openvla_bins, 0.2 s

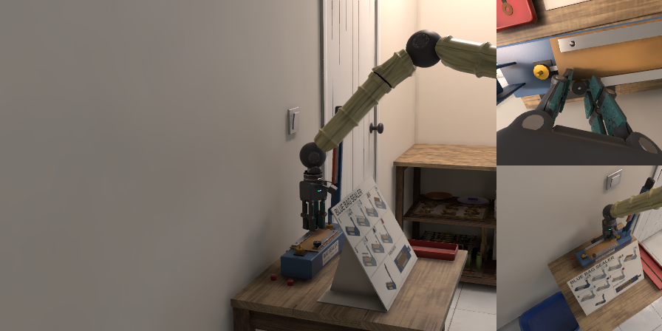R 219 194 2028, 4 98 19, -79 14 -59, 31. Base. Camera 691, -3 -98 -19

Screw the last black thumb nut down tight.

128 128 128 125 50 112 71 128 128 128
